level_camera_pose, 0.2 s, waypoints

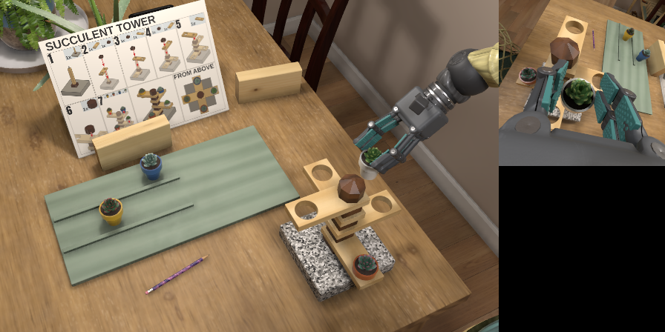R 264 849 724, -70 64 -32, -43 -1 90, 50. Camera 1123, 2 78 63, 100 -2 0
R566712431430564468457499590050

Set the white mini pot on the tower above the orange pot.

R572725420430564467456499590041
